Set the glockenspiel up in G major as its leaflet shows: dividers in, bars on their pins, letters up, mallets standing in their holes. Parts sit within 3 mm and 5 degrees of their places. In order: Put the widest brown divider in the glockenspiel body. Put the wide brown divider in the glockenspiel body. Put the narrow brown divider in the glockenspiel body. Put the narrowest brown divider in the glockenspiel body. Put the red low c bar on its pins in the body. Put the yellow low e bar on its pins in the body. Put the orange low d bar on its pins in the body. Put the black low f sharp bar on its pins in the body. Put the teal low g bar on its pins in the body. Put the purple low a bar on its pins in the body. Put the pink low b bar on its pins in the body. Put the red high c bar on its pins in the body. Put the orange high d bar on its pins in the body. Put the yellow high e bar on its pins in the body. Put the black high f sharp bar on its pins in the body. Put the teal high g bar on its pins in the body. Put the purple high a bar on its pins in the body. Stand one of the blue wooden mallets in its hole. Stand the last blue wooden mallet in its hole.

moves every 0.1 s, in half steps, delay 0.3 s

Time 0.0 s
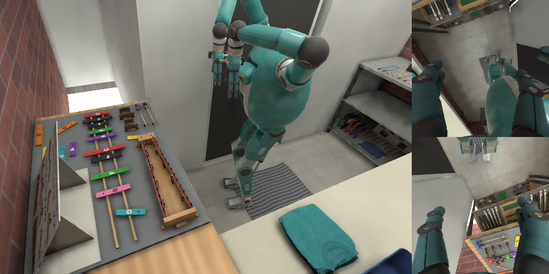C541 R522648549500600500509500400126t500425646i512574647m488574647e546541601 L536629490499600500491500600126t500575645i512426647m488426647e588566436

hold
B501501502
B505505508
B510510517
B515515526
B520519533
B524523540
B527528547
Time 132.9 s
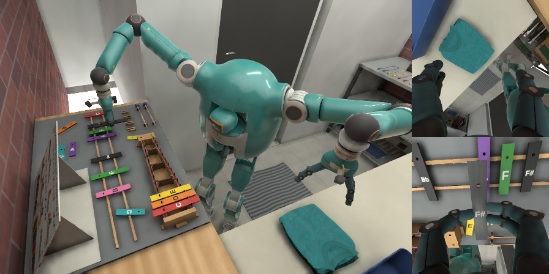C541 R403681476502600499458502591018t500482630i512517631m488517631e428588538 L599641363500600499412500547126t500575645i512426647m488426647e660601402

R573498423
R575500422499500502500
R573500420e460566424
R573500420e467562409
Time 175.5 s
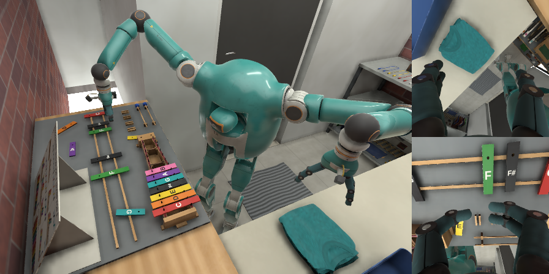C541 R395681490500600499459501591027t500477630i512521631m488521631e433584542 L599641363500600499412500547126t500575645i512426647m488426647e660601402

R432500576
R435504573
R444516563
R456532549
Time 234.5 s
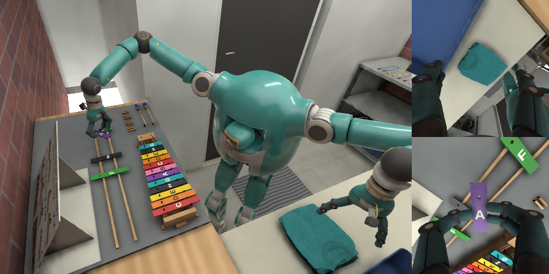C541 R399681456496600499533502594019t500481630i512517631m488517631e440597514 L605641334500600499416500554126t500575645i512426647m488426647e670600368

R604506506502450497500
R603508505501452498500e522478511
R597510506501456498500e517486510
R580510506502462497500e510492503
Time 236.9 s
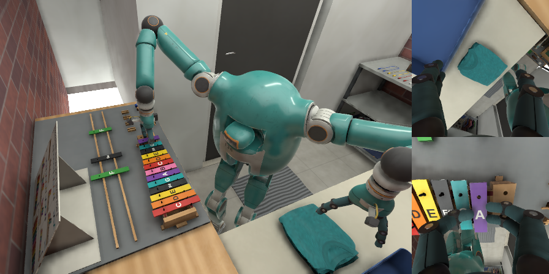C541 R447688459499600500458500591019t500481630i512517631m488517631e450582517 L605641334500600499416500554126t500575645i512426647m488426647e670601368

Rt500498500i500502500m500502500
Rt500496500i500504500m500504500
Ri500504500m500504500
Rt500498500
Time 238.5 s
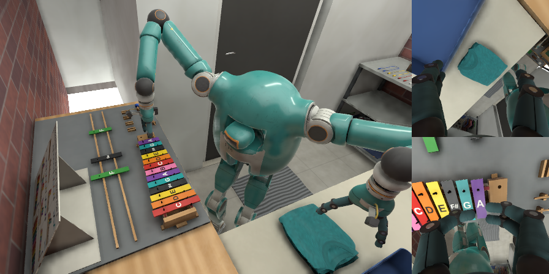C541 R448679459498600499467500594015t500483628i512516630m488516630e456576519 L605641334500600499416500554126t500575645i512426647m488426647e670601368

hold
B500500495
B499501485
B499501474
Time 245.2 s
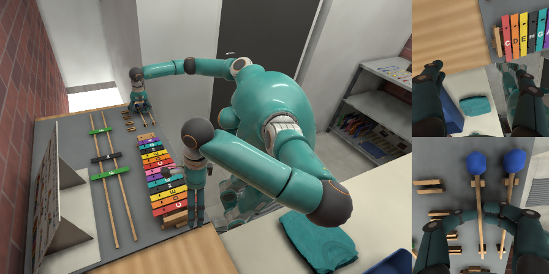C541 R424703529500600500591500542008t500487629i512512630m488512631e490643564 L501641350499600500489500599126t500575645i512426647m488426647e568601321

Rt500500499i500500499m500499499
Rt500502498i500499498m500498498
Rt500504496i500497497m500497497
Rt500505497
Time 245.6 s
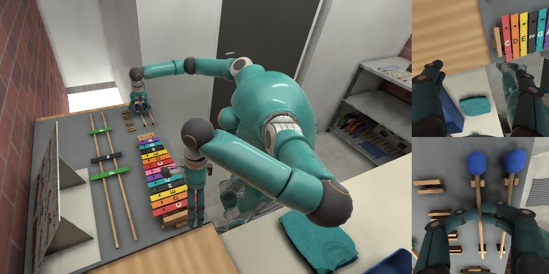C541 R424703529500600500591500542002t500489630i512508631m488508631e490642564 L501641350499600500489500599126t500575645i512426647m488426647e568601321

R500498500t500503499i500498500m500498499
R500494500
R500486500m500497499
R500480500501498502500t500504498i500497499
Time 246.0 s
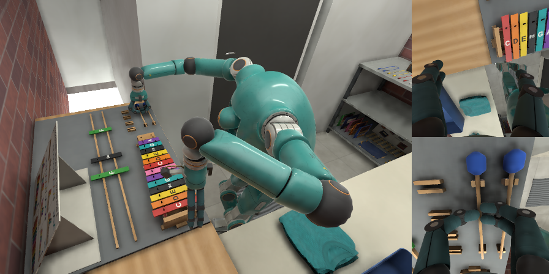C541 R424703529500600500591500542000t500490628i512507629m488507630e490642564 L501641350499600500489500599126t500575645i512426647m488426647e568601321

R493474498497494505500m500496499
R486470493494486510500t500505497i500496498m500496498
R475470486490476517500i500495498m500495498
R468472480486466526500
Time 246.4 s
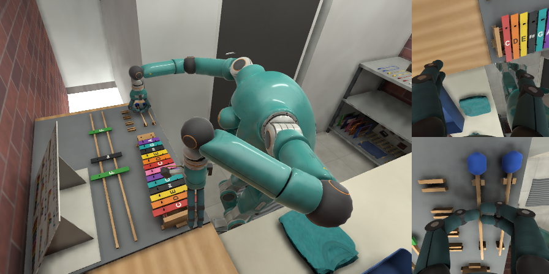C541 R424700529499600500590501543000t500490629i512507630m488507630e490641564 L501641350499600500489500599126t500575645i512426647m488426647e568601321

R466470474486462531500
R469466471486462533500
R470462467487462535500
R473460462489462536500
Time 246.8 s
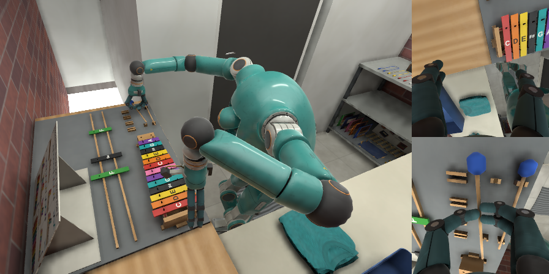C541 R419694526487599492581515557000t500490629i512507631m488507630e492639566 L501641350499600500489500599126t500575645i512426647m488426647e568601321

R479460454492460538500
R484460450492460539500
R490460447492462539500
R495460443492462539500
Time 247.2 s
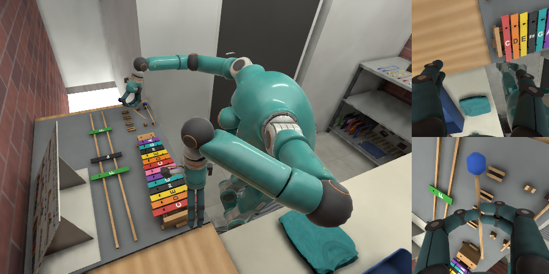C541 R411686518467591476554539574000t500490629i512507631m488507631e495640570 L501641350499600500489500599126t500575645i512426647m488426647e568601321

R501460442493462541500
R507458442493462543500
R516458444495462543500
R522458444496462545500
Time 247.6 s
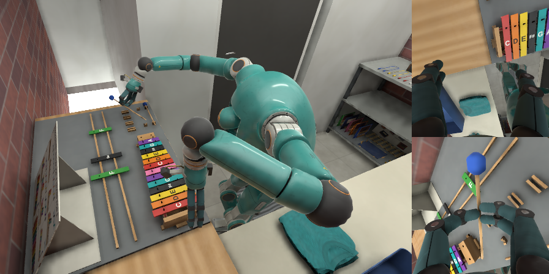C541 R408676506452577458516554582000t500490629i512507631m488507631e497642572 L501641350499600500489500599126t500575645i512426647m488426647e568601321

R529458447494464547500
R536460451495466549500
R544462455495468551500
R549464460496470553500
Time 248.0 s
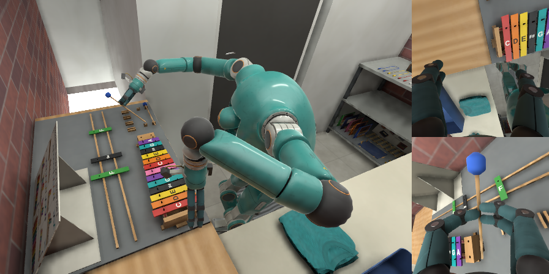C541 R411666493444558440474556579000t500490629i512507631m488507631e501645574 L501641350499600500489500599126t500575645i512426647m488426647e568601321

R555470464496472553500
R560474467496474555500
R563482473496476555500
R562488475496480553500e543574490
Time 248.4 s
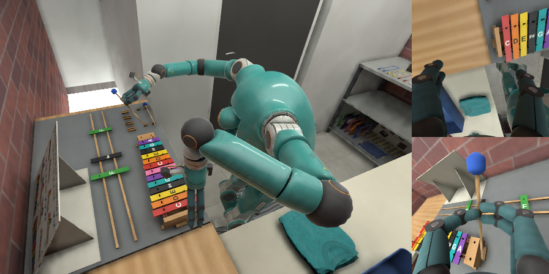C541 R420657482443533425437540566000t500490629i512507631m488507631e506650577 L501641350499600500489500599126t500575645i512426647m488426647e568601321

R547494473495484543500e534590472
R530500467496486530500
R513504463498490517500
R499504467500494506500
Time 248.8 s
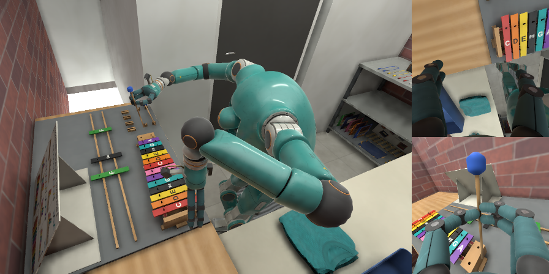C541 R433652476448509415416511552000t500490629i512507631m488507631e515659579 L501641350499600500489500599126t500575645i512426647m488426647e568601321

R496504478
R499504488500498500500
hold
hold
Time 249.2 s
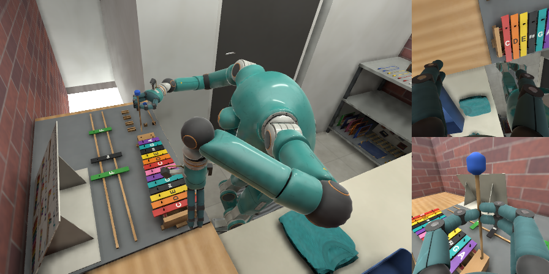C541 R437652468454500411411500546000t500490629i512507631m488507631e515670572 L501641350499600500489500599126t500575645i512426647m488426647e568601321

hold
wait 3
R498504499
R498510499499500498500
R498512499
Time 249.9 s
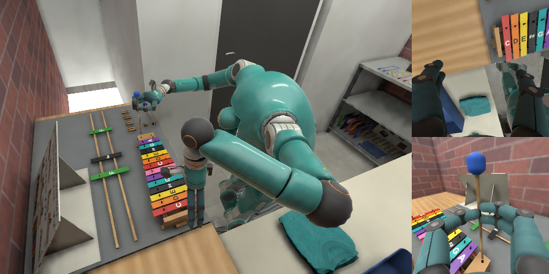C541 R437653467455500411411500545000t500490629i512507631m488507631e514670571 L501641350499600500489500599126t500575645i512426647m488426647e568601321

R498512501
R498510501
R498510499
R498510499
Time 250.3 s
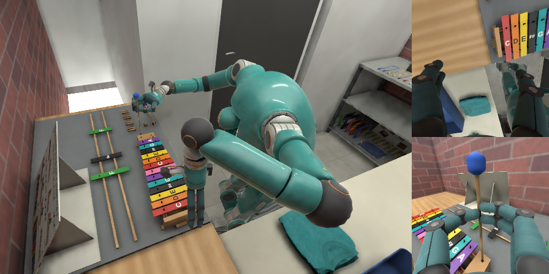C541 R437655466455500411411500545000t500490629i512507631m488507631e514671570 L501641350499600500489500599126t500575645i512426647m488426647e568601321

R500512500498500499500
R500510500
R500510500500500500500
R500510500
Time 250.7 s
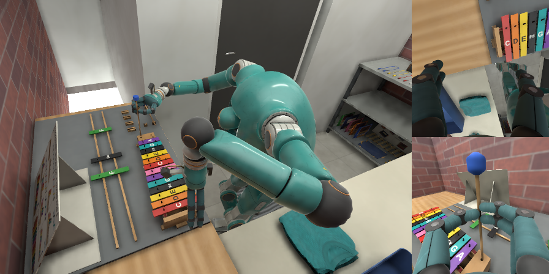C541 R436657466455500411411501545000t500490629i512507631m488507631e515673569 L501641350499600500489500599126t500575645i512426647m488426647e568601321

R500512500
R500512500t500506496i500495497m500496498
R500512500
R500510500
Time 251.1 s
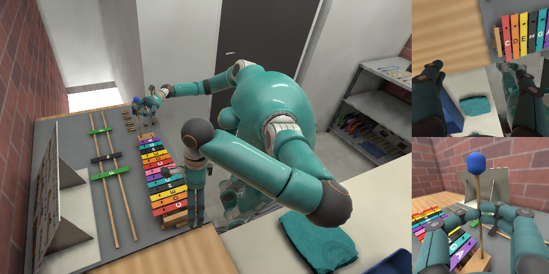C541 R436659466455500411411501545000t500490629i512507631m488507631e516675568 L501641350499600500489500599126t500575645i512426647m488426647e568601321

R500510500498500501500
R500512500
R498512501
R498510501
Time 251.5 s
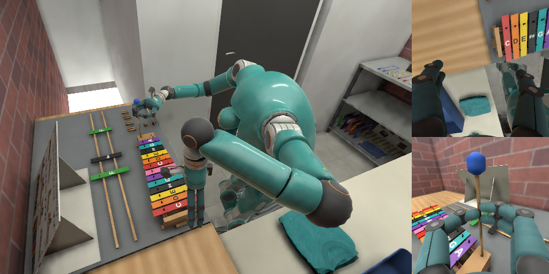C541 R436662466455499411411501545000t500490629i512507631m488507631e517677567 L501641350499600500489500599126t500575645i512426647m488426647e568601321

R500510500
R500510500498500501500
R500512500
R499512498
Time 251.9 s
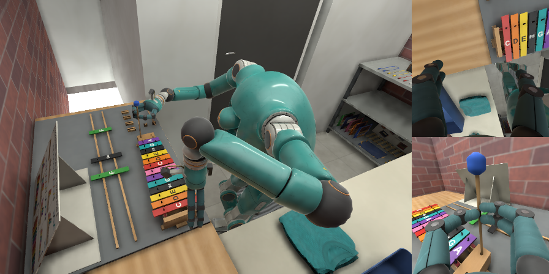C541 R436664466455499411411501545000t500490629i512507631m488507631e519680565 L501641350499600500489500599126t500575645i512426647m488426647e568601321

R499510498
R500510500
R500508500
hold
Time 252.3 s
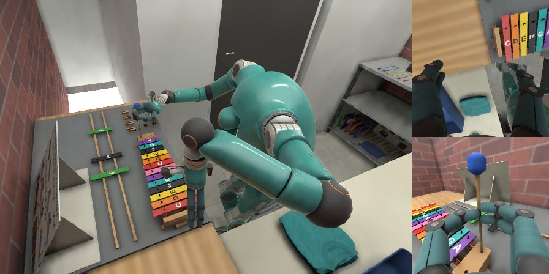C541 R436667466455498411411501545000t500490629i512507631m488507631e520682563 L501641350499600500489500599126t500575645i512426647m488426647e568601321

hold
R500502500
R500504500t500504497i500496497m500498499
R498506501t500502499i500499499m500499500
Rt500499500i500501500m500501500
R500508500t500498500i500502500m500502500
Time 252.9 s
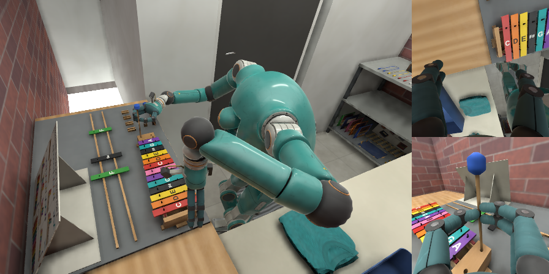C541 R436668466455498411411501545000t500490629i512507631m488507631e521683563 L501641350499600500489500599126t500575645i512426647m488426647e568601321

Rt500496500i500504500m500504500
R500502500t500493500i500508500m500508500
Rt500495500m500508500
R504500505
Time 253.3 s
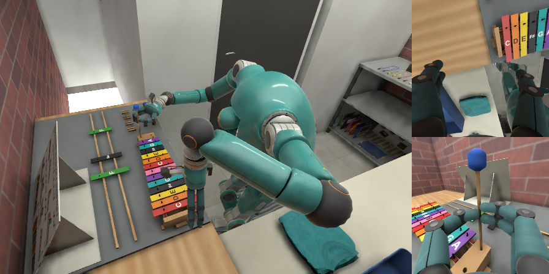C541 R436669466455498411411501545002t500489629i512508631m488508631e521684562 L501641350499600500489500599126t500575645i512426647m488426647e568601321

R508498512
R512496522m500501500
R514494529
R511496526
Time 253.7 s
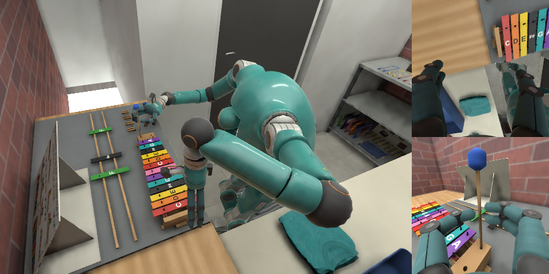C541 R437669467455498411411502545015t500483629i512515631m488515631e522684562 L501641350499600500489500599126t500575645i512426647m488426647e568601321

R509496516
hold
R501500502
hold
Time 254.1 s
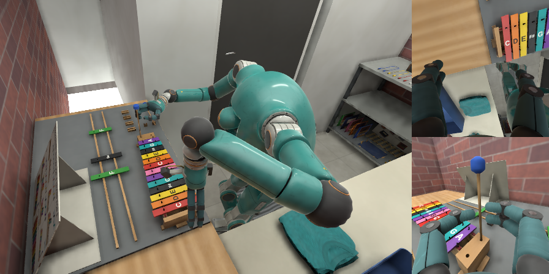C541 R439668472455498411411502545016t500483629i512515631m488516631e526683566 L501641350499600500489500599126t500575645i512426647m488426647e568601321

hold
hold
R504500507502504501500
R509500516506506498500
R509502525505506488500
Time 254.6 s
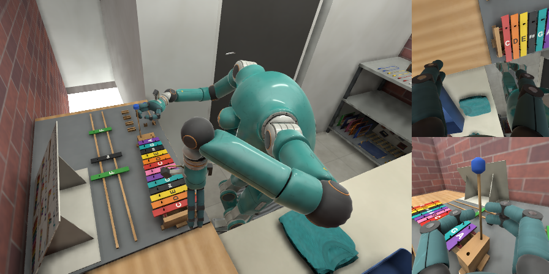C541 R440668473455498411411501545016t500483629i512515631m488516631e527683566 L501641350499600500489500599126t500575645i512426647m488426647e568601321

R506506531504506476500
R501508535505508459500
R498508538507512448500
R496510538506516445500
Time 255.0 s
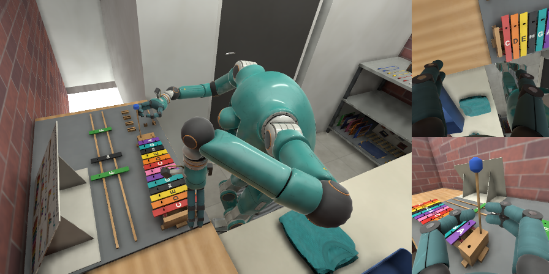C541 R441669477452503413413505549016t500483629i512515631m488516631e528679571 L501641350499600500489500599126t500575645i512426647m488426647e568601321

R496512540506520445500
R495510541506524445500
R494510541504526445500
R493512543504528445500
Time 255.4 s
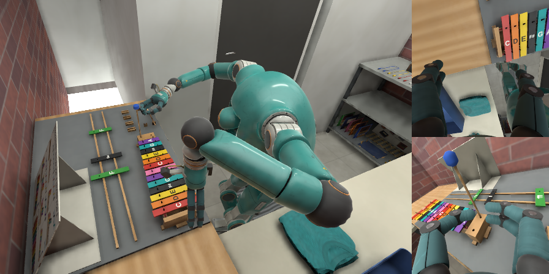C541 R440671486448526418426534558016t500483629i512515631m488516631e524657585 L501641350499600500489500599126t500575645i512426647m488426647e568601321

R493512543506530447500
R493510543507532448500
R493512543507534450500
R493512541508536452500
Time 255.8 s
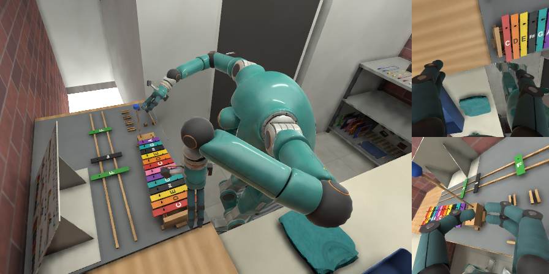C541 R439674496449550430457556571016t500483629i512515631m488516631e522642589 L501641350499600500489500599126t500575645i512426647m488426647e568601321

R495512541508536454500
R493512541509538456500
R493512541510540460500
R493512541512540461500
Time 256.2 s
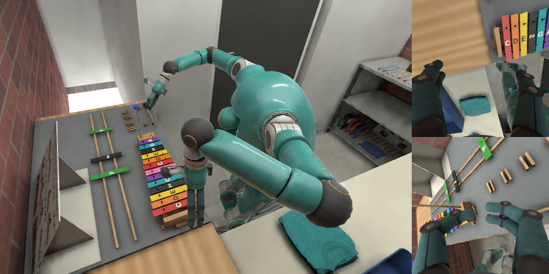C541 R438677505455572446499560580016t500483629i512515631m488516631e519636589 L501641350499600500489500599126t500575645i512426647m488426647e568601321

R493512541512540461500
R491512542513542463500
R491514542515544465500
R493514541518544466500
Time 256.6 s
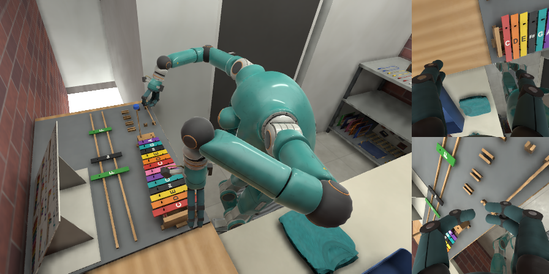C541 R437680515467587464540547578016t500483629i512515631m488516631e513633586 L501641350499600500489500599126t500575645i512426647m488426647e568601321

R493514541518542468500
R491518536519542470500
R492522531519540472500
R493532527518530481500
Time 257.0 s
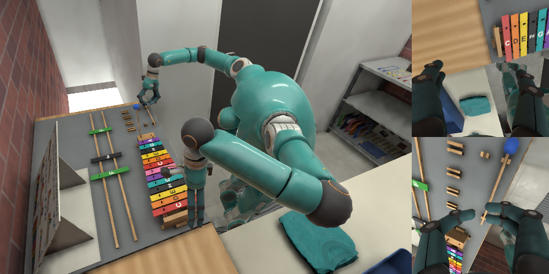C541 R436683525483597484574524564016t500483629i512515631m488516631e505633581 L501641350499600500489500599126t500575645i512426647m488426647e568601321

R496542524511518489500
R498540515505508495500
R498534507
R498522501
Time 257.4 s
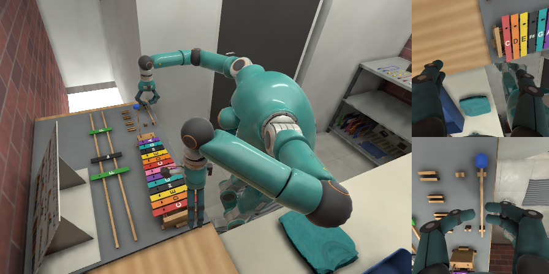C541 R434690532498600499590502544016t500483629i512515631m488516631e498634575 L501641350499600500489500599126t500575645i512426647m488426647e568601321

R500512500
hold
hold
hold
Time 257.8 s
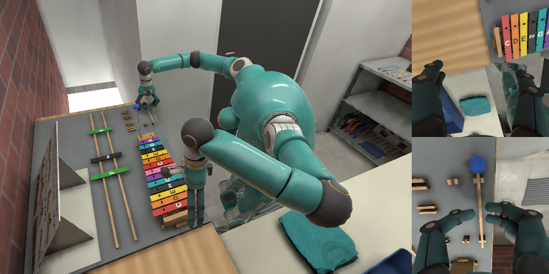C541 R434696533500600500591500542016t500483629i512515631m488516631e497637573 L501641350499600500489500599126t500575645i512426647m488426647e568601321

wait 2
R500508500
R500516500
R498524501
R498528501
R500522500
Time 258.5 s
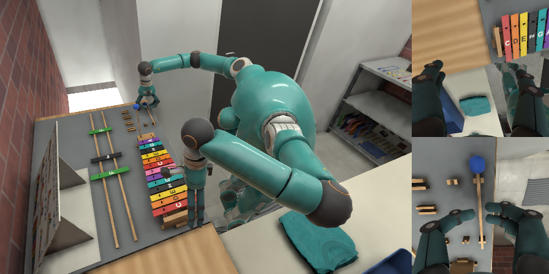C541 R434697533500600500591500542016t500483629i512515631m488516631e498637574 L501641350499600500489500599126t500575645i512426647m488426647e568601321

R500512500t500505500i500496500m500496500
R500506500i500495500m500495500
Rt500505500i500495500m500495500
Rt500504500i500495500m500495500
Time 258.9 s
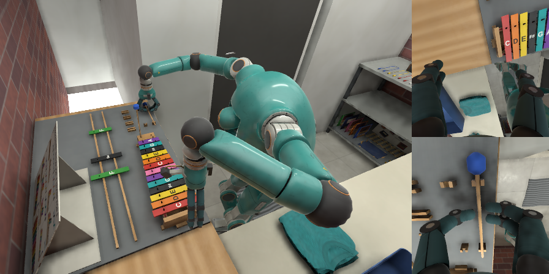C541 R434702533500600500591500542016t500483629i512515631m488516631e498640573 L501641350499600500489500599126t500575645i512426647m488426647e568601321

Rt500503500i500495500m500495500
Rt500503500i500495500m500495500
Rt500498500i500499500m500498500
Rt500501498i500499498m500499498
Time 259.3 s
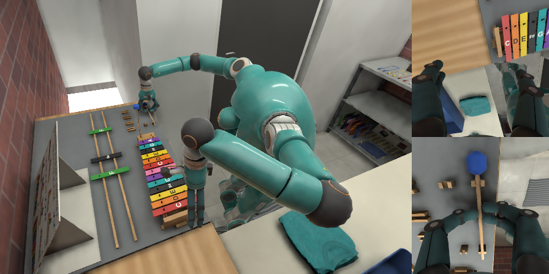C541 R434703533500600500591500542005t500488629i512510631m488511631e498640573 L501641350499600500489500599126t500575645i512426647m488426647e568601321

Rt500504497i500497498m500498498
Rt500506496i500496497m500497497
Rm500497498
R500496500t500505497i500496498m500496498
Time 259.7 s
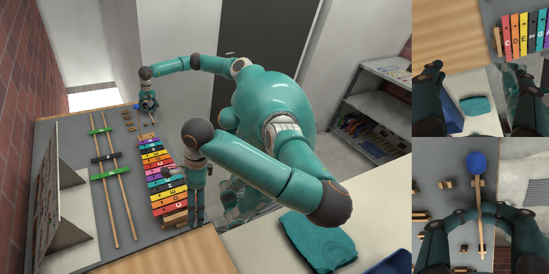C541 R434703533500600500591500542003t500488630i512508631m488508631e498640573 L501641350499600500489500599126t500575645i512426647m488426647e568601321

R500494500t500504498m500497499
R500488500t500503499i500498500m500498500
R498480499i500497499
R493474496497494505500t500504498i500496499m500497499
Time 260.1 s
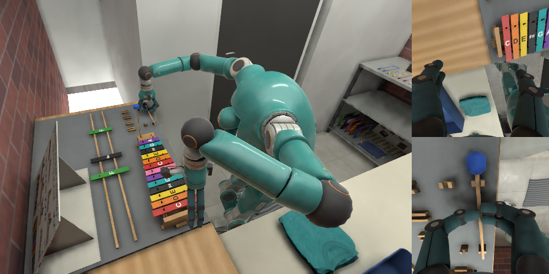C541 R434702533500600500591500542000t500490628i512507630m488507629e498640573 L501641350499600500489500599126t500575645i512426647m488426647e568601321

R485470492492486510500t500505497i500496498m500496498
R475472486488474518500
R468474480484466525500i500496498
R466472474484462531500
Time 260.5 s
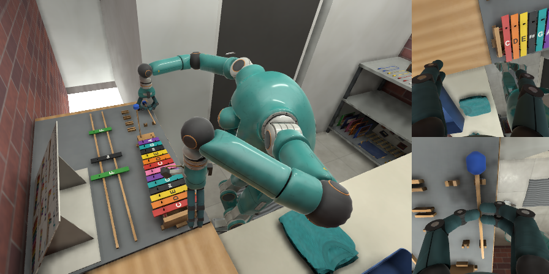C541 R433698533498600499590502544000t500490629i512507630m488507630e498638574 L501641350499600500489500599126t500575645i512426647m488426647e568601321

R467466470486460533500
R470462465489460534500
R474462459489460536500
R480462456490462538500
